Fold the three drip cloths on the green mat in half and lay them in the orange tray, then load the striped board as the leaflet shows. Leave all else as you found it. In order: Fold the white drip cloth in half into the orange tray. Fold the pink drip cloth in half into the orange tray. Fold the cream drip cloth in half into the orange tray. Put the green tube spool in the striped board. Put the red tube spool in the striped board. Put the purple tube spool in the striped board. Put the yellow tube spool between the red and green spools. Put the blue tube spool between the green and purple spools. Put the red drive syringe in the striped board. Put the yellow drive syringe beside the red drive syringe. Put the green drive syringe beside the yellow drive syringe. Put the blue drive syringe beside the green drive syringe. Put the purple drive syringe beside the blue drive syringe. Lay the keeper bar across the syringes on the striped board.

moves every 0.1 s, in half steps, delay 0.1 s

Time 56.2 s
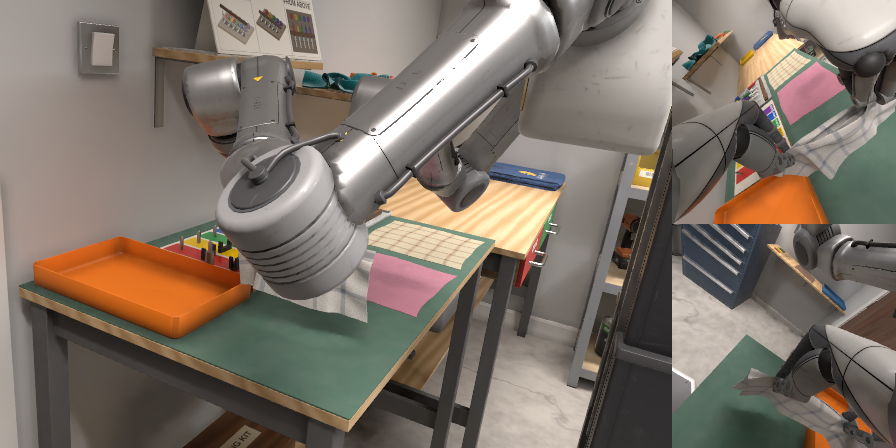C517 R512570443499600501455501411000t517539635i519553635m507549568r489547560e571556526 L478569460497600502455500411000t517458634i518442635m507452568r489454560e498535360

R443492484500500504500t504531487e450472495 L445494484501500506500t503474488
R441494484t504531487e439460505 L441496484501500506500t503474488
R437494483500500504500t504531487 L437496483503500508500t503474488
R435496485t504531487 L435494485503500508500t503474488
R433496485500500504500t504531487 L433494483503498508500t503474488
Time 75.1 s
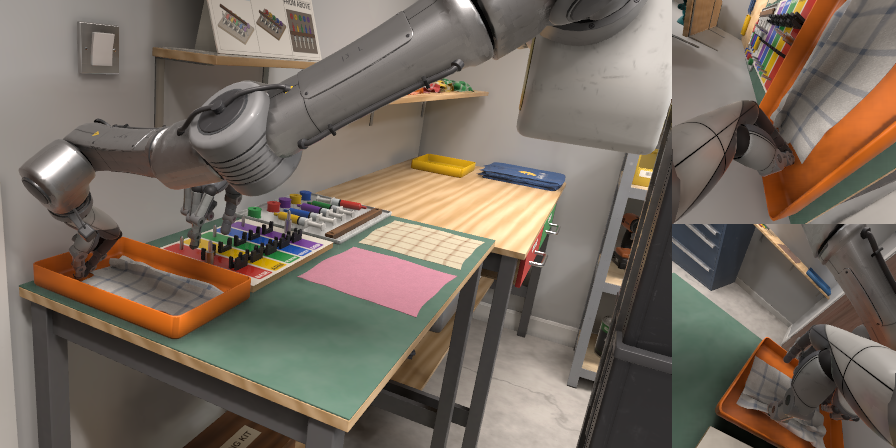C517 R460578467494600503455500411045t512509634i516593636m507547580r489543571e532502549 L404604476462591515454495411000t517457634i518447635m507451567r489453559e482528409

Lt501498498i501500499m500500501r500500501
L506496503m500501504r500501503
L505490507t501497499i500501500m500501505r500502504
L507486513i500501500m500501505r500502504
L510486517t500498499r500501503
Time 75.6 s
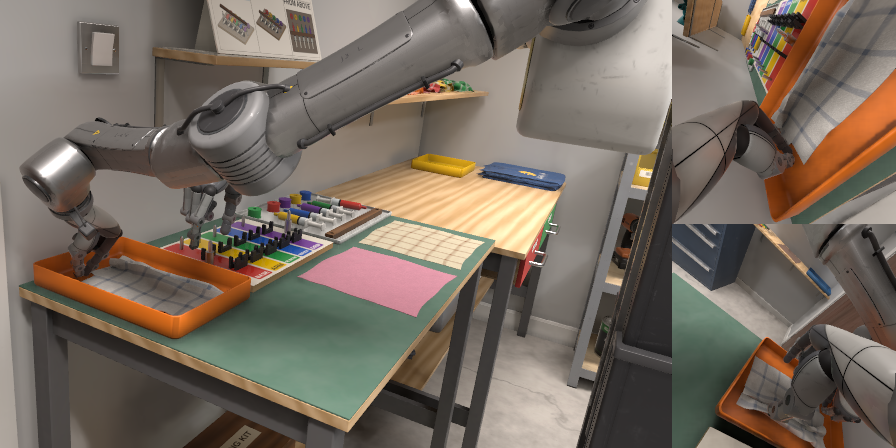C517 R460578467494600503455500411045t512509634i516593636m507547580r489543571e532502549 L404603477462591515454495411000t517457633i519444636m507452570r489454562e482528409

L514490524500500502500m500501502
L517494528m500500501r500500501
L517496528m500500501
L514500522m500500501
L510502515r500500501
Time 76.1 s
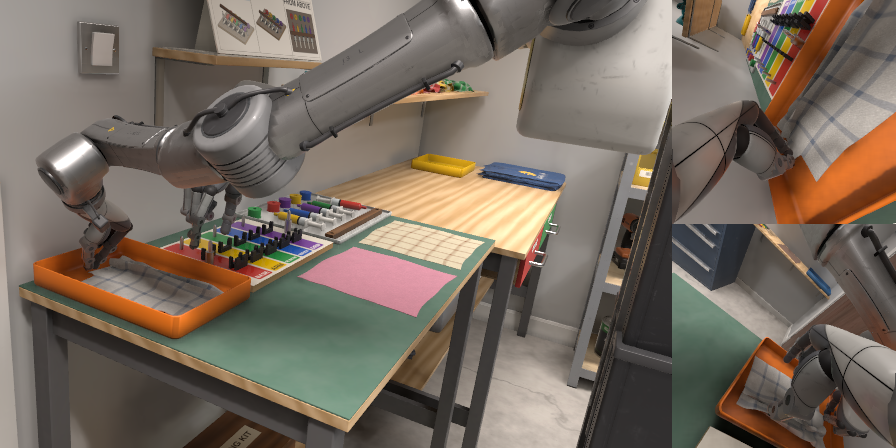C517 R460578467494600503455500411045t512509634i516593636m507547580r489543571e533502549 L406602483461591514455495411000t517459633i519447635m507452573r489455564e482529411

L507506509
L506504505
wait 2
Lt502489497i501508497r500501500
Lt504479492i503518491r500500499
L504498498t506471488i505525486m500500498r500500498
